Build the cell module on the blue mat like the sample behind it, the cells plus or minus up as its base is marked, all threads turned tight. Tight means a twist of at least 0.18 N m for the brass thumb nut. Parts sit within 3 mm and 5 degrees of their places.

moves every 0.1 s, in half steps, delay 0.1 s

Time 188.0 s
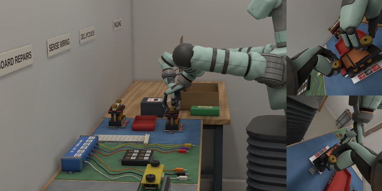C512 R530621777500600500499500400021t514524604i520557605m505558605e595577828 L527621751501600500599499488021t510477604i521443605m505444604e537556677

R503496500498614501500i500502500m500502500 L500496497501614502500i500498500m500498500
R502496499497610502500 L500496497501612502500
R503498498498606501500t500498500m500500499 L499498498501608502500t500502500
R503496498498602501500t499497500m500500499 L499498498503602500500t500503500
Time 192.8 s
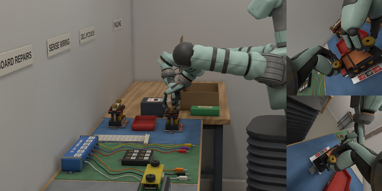C512 R530620777500600500512500401020t514523604i520556605m506556605e593577825 L527620751500600501600500501021t510478604i520444605m505445605e537554680

R504496499501614502500t500497500i500503500m500503500 L505496496500614500500t501501500i500496500m500496500
R503496500498614501500t500497500i499503500 L502498496500616500500t501502500i500498500m500497500
R502496499497610502500t500497500 L499498496500612500500t500503500
R503496498498606501500t499498500i500501500 L499498498502606499500
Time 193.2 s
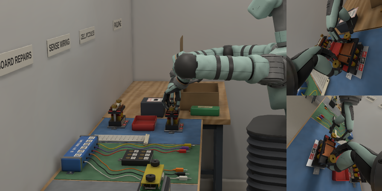C512 R530620777500600501429501429027t514521604i520560605m506560605e604570839 L528620750500600499564499423026t512479604i520440605m505440605e538563658

R503496498498602501500t499498500 L498496501502604499500t500502500
R503496498498602501500t499503500i500497500m500496500 L497496500503604500500t501497500i500503500m500503500e496546505
R500496497500610500500t499504500i500495500m500495500 L498496501502608499500t501496500i500504500m500504500
R499496498500604500500i500495500 L501496502503602498500i500504500m500504500
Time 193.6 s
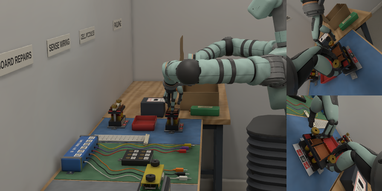C512 R531621777501600500400501500026t513520604i520559605m506558605e599562833 L527621750499600499489499401025t512479604i520441605m505441605e538571658

R498494501501562502500t500504499i500498499m500498499 L504494502504562499500t500497500i500501500m500501500
R503496500501520502500t501512497i499495499m499494498 Lt501490498i499505499m500504499
Rt503522493i499491497m499491496 L506496501500502500500t502481494i499509497m500508497
R503496500t503524491i499490497m499490496 Lt502478492i499511497m500510496
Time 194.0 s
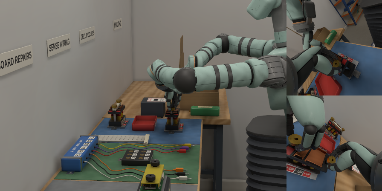C512 R530620777499600500407500538020t512522604i520555605m506555605e595560828 L527620751500600501453501412020t513476604i520443605m505444605e537574662

Rt503522492i499489497 Lt502480492i499509497m500509496
R500496500500490500500t503518494i499491498m500493498 L503496500498488501500t502481494i499509498m500509497
R503496500499446498500t502516495i499493498m500495498 L503498500498446501500t501483494i499508498
R503498500499406498500t502513497i499495499m500497499 L502498499498406501500t501485495i499507498m500508497
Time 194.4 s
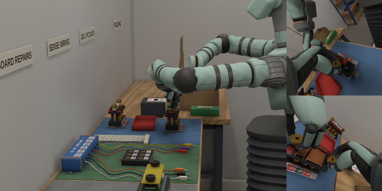C512 R530620777499600500406499535016t512524604i520554605m505553604e595560829 L527620750500600500456500410017t513474604i520445605m505445605e537573662

R503498500500392500500t502509498i500497499m500498499 L503498498500392500500t501488496i499506498m500505498
R503498500500392500500t501504499i500498499m501499500 L504498499502394499500t501493498i499503499m500503499
R501498502498392501500t500502500m501499500 L503496500502394499500t501495499
R501498502498394501500t500501500i500498500m500499500 L503496500500394500500t502494499
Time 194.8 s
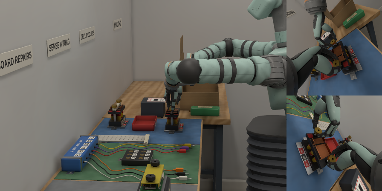C512 R531620777501600501408501461018t512525604i520557605m505555605e603566838 L527620750500600499530499404017t512475604i521445605m505444605e538564655

R503498500497392500500i499496499m500498499 L503498500501390502500t502492498m500505498
R503498500499386498500 L503498500501386502500m500505499
R502498499497382500500t500501500i500498500m500499500 L501498502500384500500t501496499i499502500m500502500
R503498498497386500500t500499500i501500500m501500500 L498496501498386501500t499500500i500499500m500499500
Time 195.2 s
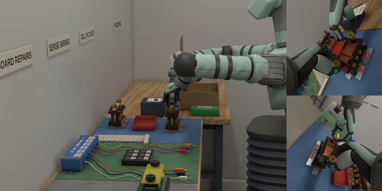C512 R530620777500600501467501406019t512525604i520557605m505555605e599576834 L527620750501600501591500458018t513475604i521444605m505445605e536560667

R503498498498454501500t500499500i500501500m500501500 L500496500497454502500t500501500m500498500
R503498500503550500500t500498500i500502500m500502500e525494537 L503496500498548501500t501501500i500498500m500497500
R506496501503602500500t500498500i500503500m500503500 L506498498499600498500t501501500i500497500m500497500
R504496499501616502500t500496500i500504500m500504500 L504496495498616501500t501502500i500497500m500497500
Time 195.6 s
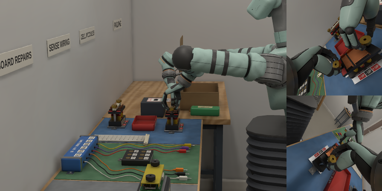C512 R530621777500600500495500400022t512523605i520558605m505557605e595577829 L527620751500600501599500485022t512478604i521443605m505443605e536558675

R504496499500614500500i500502500 L502496496500614503500
R503496498498610501500i500500499 L500498497500610500500t500503500
R503496498498606501500t501498500i500499500 L499498498502608499500t500502500m500499500
R503496498498604501500 L497498500502606499500
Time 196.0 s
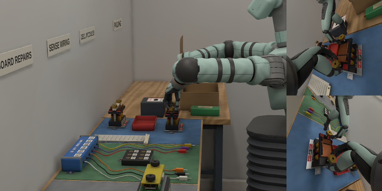C512 R531621777501600501421501438029t512519605i520561605m506561605e604567839 L528620750500600499554499416027t512480604i521441605m505440605e538565657

R502496499498606501500t500504500i500497500m500496500 L497496500502608499500t501496500i499503500m500504500e497546510
R500496497500612503500t500505500i500495500m500495500 L498496501502612499500i499504500
R500496497501598502500m500495500 L501496502503596500500
R502494499501554502500t500505499m500498499 L504496502503554500500t500497499i500501500m501500500
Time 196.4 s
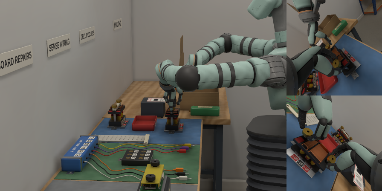C512 R530620777500600500403500524023t512522605i520557605m505557605e596557828 L527620750500600499466500406022t513478604i520443605m505443605e537574661

R503496500500498500500t502514496i499495499m500496498 L504496502500498500500t501489497i499504499m500503498
R504498499500438500500t503522493i499492498m499493497 L503498500498438501500t502480494i499508498m500508497
R504496502500400500500t502518494i499494498m500494498 L504496499500400500500t502478492i499510497m499510496
R504496505500390500500i499494498m500493498 L504496499500392500500t502478491i499512496m500511496
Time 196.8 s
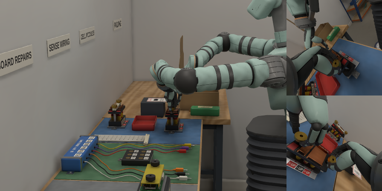C512 R531620776500600500401500517018t513524604i520554605m505555604e598559831 L527620750500600499473499404018t513475604i520444605m505444604e538573659

R501498504500392500500t500514496 L503496500502394499500t502479492i498512497
R500496503498394501500t499512497 L503496500503394500500t502481493i498511497
R500496503497394500500t499511497i499493498m500493498 L501496502501392502500t502483494i498509498m499510497
R500496503497390500500t498509498i499495499m500495499 L501496502500390500500t502486496i499507498m499508498
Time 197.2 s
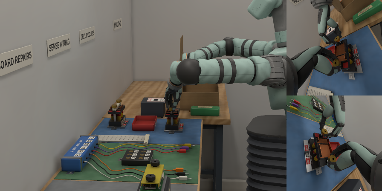C512 R531620777500600501420501440017t514525604i520555605m506555605e604566839 L527620750500600500551500414017t513474604i520444605m506444604e538565656

R500496500497384500500t498507498i499496499m500496499 L501496502500386500500t501490497i499505499m499505499
R500498500497382500500t499503499i500498499m500498499 L500496503500384500500t500496499i500502499m500502499
R500496497496394501500t501500500i500500499m500500499 L498496501500394500500t499500500i500499500m501499500
R503496498498472501500t501499500i500501500m500501500e485520474 L500496500498472501500i500498500m501498500
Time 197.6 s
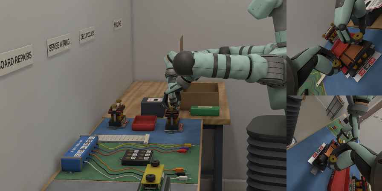C512 R530620777500600501493501400019t513525604i520556605m506556605e596576829 L527620751501600500599499483018t513476604i520445605m505444605e536560674

R504498499501564502500t500498500i500502500m500502500 L502496499500562500500t501500499i500497500m501497500
R503496500501606502500t500498500i500502500m500502500 L505498496500604500500t501500499i500497500m500497500e500546403
R502496499500616500500t500496500i500503500m500502500 L504498495500616500500t500501499i500497500m500497500
R502496499498616501500t500497500m500502500 L500498497502616499500t500502500i500499500m500499500
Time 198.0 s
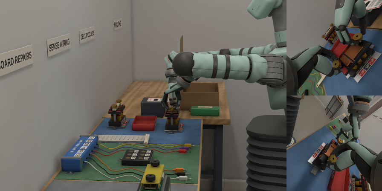C512 R530620777500600501470501405024t514523604i520559605m506559605e599577834 L527620751500600500592500461023t513478604i520442605m506442605e536562669

R503496498498612501500t500497500m500501500 L499496498503614500500
R505496496498608501500t499498500 L499496498503612500500t500503500i500499500
R503496498498606501500t499500500 L497496500503608500500t500501501m499500501
R500496497498608501500t499504500i500496500m500496500 L497494502503608498500t500497501i500503501
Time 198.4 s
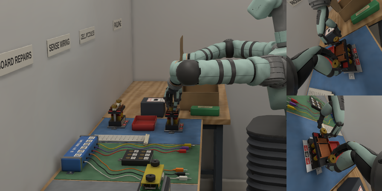C512 R531620777501600501408501460028t514520604i520561605m506560605e603566838 L527620750500600498530498405026t513480604i520441605m506440605e538567655

R499496498500614503500 L500496503502610499500
R498496501501586502500m500496500 L502496503504584499500i500504500
R500494500501538502500i499500500m500499500 L504496502504540499500t500495499m500505499
Rt501511497i499497499m499497499 L504496499500510500500t501488496i499505498m500509497
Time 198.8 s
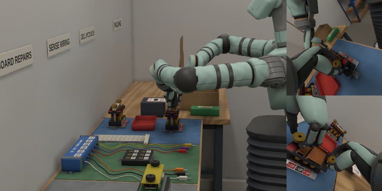C512 R530620777500600500406500534022t513522605i520557605m506557605e596560829 L527620751500600500456500410023t513477605i520443606m505440606e537574662

Rt502520493i499493498m499493497 Lt501483494i499508497m500510496
Rt503525490i499490497m499490496 Lt502486496i499507498m500507498
R501498502500470500500t503522492m500492497 L503496500500468500500t502488497m500505499
R503498500500422497500t503522492i499491497 L502496499498420501500t502485495i499507498m500506498
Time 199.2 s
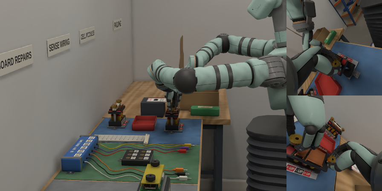C512 R531620776499600500407499537017t512525604i520555604m505554604e595559828 L527620750500600500452500412017t512475604i520444605m505445604e537574662

R503496500499396498500t503521493i499492498 L502496499498396501500t502486496
R503496500498392501500t502518494m500494498 L504496499500392500500t502489497i499505499m500505498
R503498500498394501500t502514496i499494499m500495499 L504496499503394500500t502492498i499504499m500503499
R501498502500394500500t501510497i499495499m500496499 L504496499503394500500t502493498
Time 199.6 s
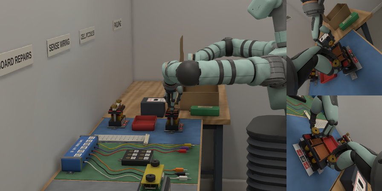C512 R531620777501600500405501470017t513526604i520556605m505554604e603566838 L527620750500600499520499402017t512474604i520444605m505445605e538566655

R500498500500394500500t501507498i500496499m500497499 L503496500502394499500t502494498i499503499m500502499
R500498500498388501500t500504499i500497499m500498499 L501496502500388500500t502495498
R502498499498384501500t500503500i500498500m500499500 L501496502498384501500t501496500i500502500m500502500
R503498498498384501500t500501500i499500500 L501496502498384501500t500499500i500501500m500500501
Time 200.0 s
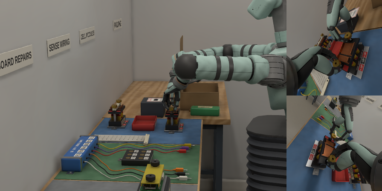C512 R530620777500600501457501410018t513525604i520557605m505555605e601575836 L527620750501600500585499448018t512475604i520444605m506445604e537562665

R503498498500412500500t500500499i499501500m500501500 L501494502498414501500t500499500i500499500m500499500
R503498498500500500500t500499500i500502500m500501500 L503496500498500501500t501500500i500497500m500498500
R503496500503580500500t500499500i500502500m500502500 L504496499498578501500t502500499i500496500m500497499
R506496501503612500500t500498500i500503500m500503500e554474572 L503496498498610501500t501501500i500496500m500497500e502544402
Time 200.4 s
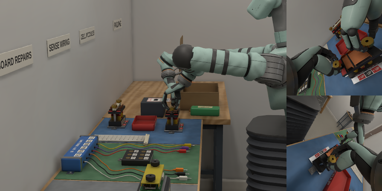C512 R530620777500600500496500400021t512523604i520558605m505556605e597577831 L527620751501600501599499485022t511477605i520442605m506443605e536560673

R504496499501616502500t500497500m500503500 L502498496498616501500t501502500i500498500m500496500
R503496498498612501500i500501500 L501498494500614500500t500502500i501500500m500498500
R503496498498608501500t500497500i500499500 L499498496500610500500t500503500i500501500
R503496498498606501500i500499500m500501500 L496498498503608500500t500503500i500500501
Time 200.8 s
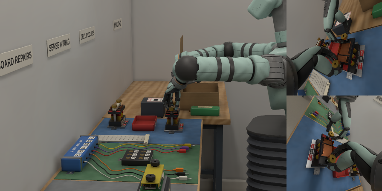C512 R531620777501600501421501438026t512521604i520561605m505559605e604565839 L528620750501600499554499416026t512479604i521440605m506440605e538564656

R503496498498606501500t501501500m500499500 L497496500503606500500t501499500i499500500e501544494
R500496497500610500500t501504500i501496500m500495500 L498496501502608499500t501496500i500504500m500504500
R499496498501610502500 L501498502502610499500i500505500m500504501
R500496500502576503500i500496500m500497500 L502496503503578500500
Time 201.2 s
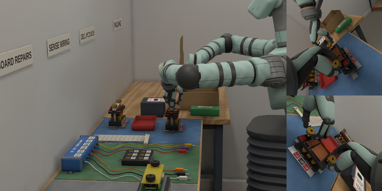C512 R530620777501600500401501515023t513522604i520558605m505557605e597558830 L527620750500600499475499403024t513478604i520442605m506442605e537574660

R503494500501528502500t500504499i499500500 L504496502502528499500t500497500i499501500m500500499
R506496501500466500500t501513496i499496499m500496498 L504496499500466500500t501489497i499505498m500504498
R506498501499414498500t502518494i499494498m500493497 L502496499498414501500t501484495i499507498m499506497
R506498501500394500500t502518495i499493498 L503496500498392501500i499507498
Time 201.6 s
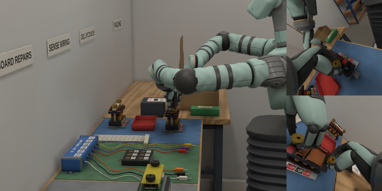C512 R530620776500600500403500526020t513523604i520556605m505555605e597558830 L527620750500600500464500407020t513475604i520443605m506443605e537574660

R502496503500390500500t502517494i499492497m500492496 L504496499500392500500i499508497m499507497
R501498502500392500500t502518494i499490497m499491496 L504496499503396500500t502485495
R501498502498394501500t501516494 L503496500503394500500t502486495
R501496502498392501500t501515495i499491498m499492497 L502494503502390499500t502482494i498511498m500509498
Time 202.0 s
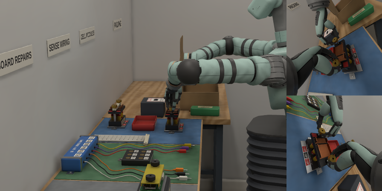C512 R531620777501600502420502440017t513526603i520557605m505555604e603567838 L527620750500600499551499414017t512473604i521444605m504444604e538564658

R500496500497386500500 L502494503500386500500t503481493i498512497m500509497
R500498500497384500500 L501496502500384500500
R502498499497384500500t501513496m500493498 L500496503500384500500t502484494i498509497m501507497
R502496496497406500500t501512497i499492498 L498494501498406501500t501487496i498507498m501505499
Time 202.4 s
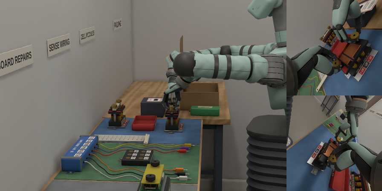C512 R530620777500600501493501400017t513526603i520557605m504555604e594576826 L527620750501600501599499483016t513474604i521445605m504446604e536558677

R502494496498452501500t501511497m501494498e470510450 L500492500498452501500t501489497i498505499m501502500
R503492498t501511497i499494498m501495498 L502492499t502490497i499503499m500501500
R504492499t501509497i499495498m500497498 L502492499t502492499i499502500m501500500
R503492500t501508498i499496499m500498499 L502492499t501498500i499502500m501500500
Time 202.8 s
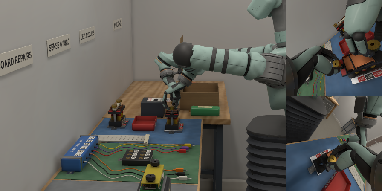C512 R530620777500600499526499403017t513525604i520556605m505554604e591577821 L527619751500600500599500515018t512475604i520444605m505444605e537554683

R503494500t501507498i499497499
Rt501511497i499495499m500495499 Lm500501500
Rt501513496i499493498m500494498
Rt502515496i499491498m500492498 Lt500498499i500502499m500501500
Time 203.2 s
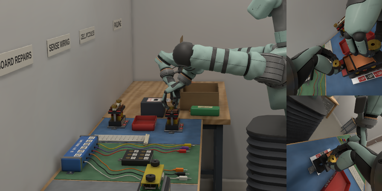C512 R530619777500600500525500403018t513525604i520556605m505555604e591577821 L527619751500600500599500515020t513476605i520444606m506443605e537554683

R503488498500502500500t501513496m500493498 L502490493t500495498i500503499m500502499
R504468499500508500500i499492498 L500478483t501490497i499505498m500504498
R513460500500520500500t501511497i499494499m500495499 L494476462
R528472504500534500500t501508498i499496499m500497499 L488488434t501490498i499505499m500505499
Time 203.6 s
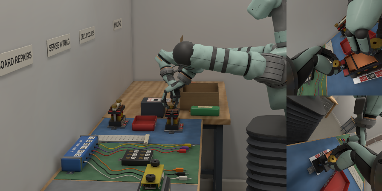C512 R530616777500600500523500403017t512525604i520555605m505554605e591575822 L526617749500600500599500515019t513476604i520444605m505444605e537553681

R542486506500546500500t501506498 L484514418t501489497
R548494511500554500500t501504499i499497499m500498499 L482548419497498500500t501488497i499506499
R540496517500556500500t501503499i500498499 L484572432m500506497
R522498526499556498500t501505499i500497499 L489580448
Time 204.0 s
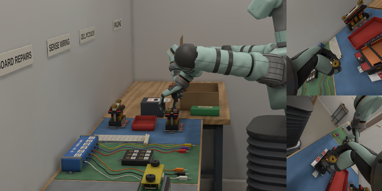C512 R538613778499600501490500401018t513524604i520556605m506555605e602574836 L523621733500600500599500515018t513475604i520444605m506444605e537555665

R502498533499556498500t501507498i500496499m500497499 L494578465
R487498537499556498500t501510498i499495499m500496499 L497564480498500501500
R477496537500554500500 L501548492
R475496536500550500500i499494499m500495499 L502530496
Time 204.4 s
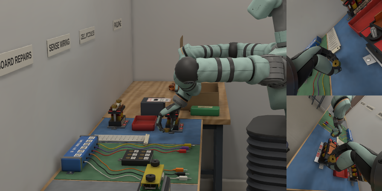C512 R539613785500600500448500414018t513524604i520556605m506555605e611571845 L520638725501600499599500515018t513475604i520445605m506444604e537566660

R475496533500542500500 L502516499
R479496526500532500500t500506498i499496499m500497498 L503508500
R486496515501522502500t500505499i499497499m500498499 L503504500
R496498508t500503499i500498499m500499499
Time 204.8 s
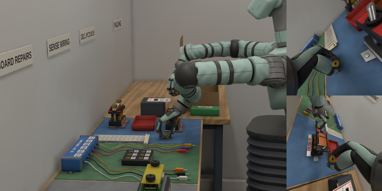C512 R533613792501600500424500435018t513524604i520556605m506554605e613568846 L520644724500600499599500516018t513475604i520445605m506444604e537569660

R501496502500502500500i500499500
R502496499i500498500
Rt501506499i499497500
Rt501507499i499496499m499497499
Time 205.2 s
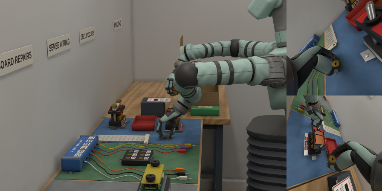C512 R532613793500600500421500439019t513524604i520556605m506555605e613568846 L520644724500600499599500515018t513475604i520445605m506444604e537570660

Rt501508498i499495499m499496499 Lt501490497i500505499m499504499
Rt501512497i499493498m500494498 Lt500496499i500502500m500502500
Lt500501500i500499500m500499500
Rt501513496i499492498m500494498 Lt500501500
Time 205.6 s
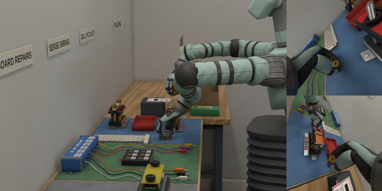C512 R532613793500600500421500439018t513524604i520556605m505554605e613568846 L521644724500600499599500516018t513475604i520445605m505444605e537570660

Lt500502500i500498500m500498500
Lt500502500i500497500m500497500
Lt500506500i500494500m500495500
Lt500507500i500493500
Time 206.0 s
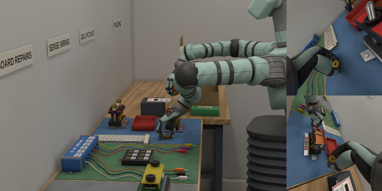C512 R532613793500600500421500439017t513525604i520555605m505554605e613568846 L521644724500600499599500515022t513477604i520443605m506442605e537570660

Lt500508500i500493500m500498500
Lt500506500i500495500
L502496499t501504500
L498476497500502500500
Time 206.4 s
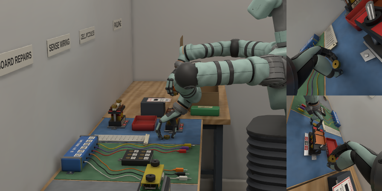C512 R532613793500600500421500439017t513525604i520555605m505554605e613568846 L521644724500600499599500515034t512484604i520437605m506438605e537570660

L492450493500504503500t500503500i500497500m500496500
L479432478500510510500i500497500m500495500
L463424460500518517500
L447438445500522520500i500499500
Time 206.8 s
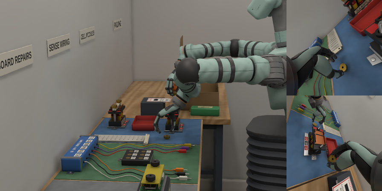C512 R532613793500600500421500439017t513525604i520555605m505554605e613568846 L518635722497600499599503511040t513488604i520434605m506435605e539564655

L435460436500522520500
L441480444500518517500
L455492456501512514500
L477496475500506510500
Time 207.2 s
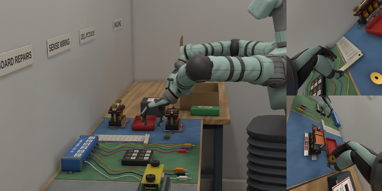C512 R532613793500600500421500439017t513525604i520555605m505554605e613568846 L504626710483599501598517496043t513488604i520433605m506433605e546560639

L494496492
L502496499500500500500
hold
hold
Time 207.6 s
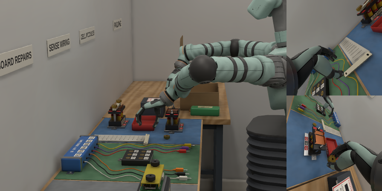C512 R532613793500600500421500439017t513525604i520555605m505554605e613568846 L501625707479598501598521493043t513488604i520433605m506433605e548560636

hold
Lt500502501i500497501m500503499
Lt500508501i498490501m499516492
Lt500516500i495484500m499528475
Lt500519498i495483498m499526467
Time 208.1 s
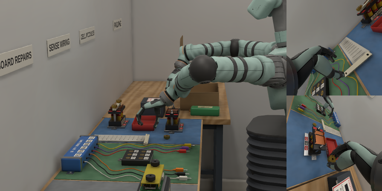C512 R532613793500600500421500439017t513525604i520555605m505554605e613568846 L501625707479598501598521493046t513493605i519426606m505443600e548560636

Lt500515498i495488498m501514468
Lm501503482
Lm501500491
hold
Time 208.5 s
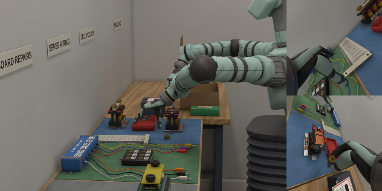C512 R532613793500600500421500439017t513525604i520555605m505554605e613568846 L501625707479598501598521493061t513510603i513411604m505463565e548560636

L503498500t500495501i499504501
L501506504t500489501i500511501
L500518510t500486501i500516501
L501526512t500487500i500513500e486512521
L500524510t500488500i500512500
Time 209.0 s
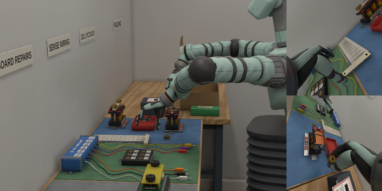C512 R532613793500600500421500439017t513525604i520555605m505554605e613568846 L500628708479598501598521493046t513501605i513422605m506463563e547562637

L500514507t500487500i500513500
Lt500487500i500512500
Lt500496500i500503500m500500499
Lt500503500i500501500
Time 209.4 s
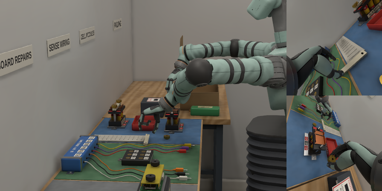C512 R532613793500600500421500439017t513525604i520555605m505554605e613568846 L500632709479598501598521493023t513486605i513437605m506463563e545563639

Lt500499500i500502500
Lt500496500
hold
L503498500i500503500
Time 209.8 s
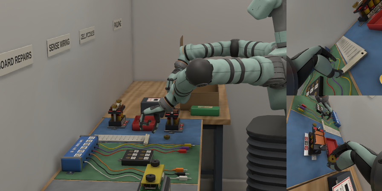C512 R532613793500600500421500439017t513525604i520555605m505554605e613568846 L500632709479598501598521493020t513484605i513440605m506463562e545563639

L501506504i500499500
L497520512
L498532517
L498540514498500501500t500499500i500501500
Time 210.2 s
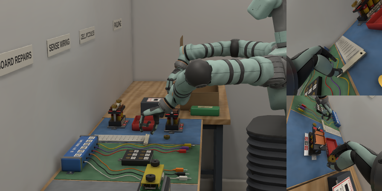C512 R532613793500600500421500439017t513525604i520555605m505554605e613568846 L500635711479598501598521493017t513482605i513440605m506463562e544567642

L499536508i500501500
L502526503t500493499i500506499
L504512499t500497500i500503500
Lt500495500i500505500
